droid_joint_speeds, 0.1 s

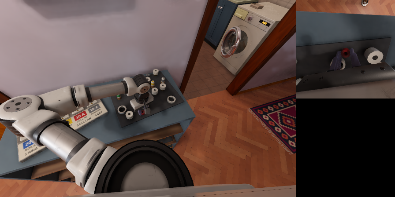R joints -66 94 103 132 95 79 85, 588 5 832, -1 0 -100, -48 88 1, 26. Torso joints 636. Base. Camera 244 -5 1419, 60 -4 -80, -6 -100 0

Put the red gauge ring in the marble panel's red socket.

[-0.14, 0.21, -0.55, 0.06, -0.52, 0.26, 0.12, 0.84, -0.013, 0.000, 0.000, 0.00]
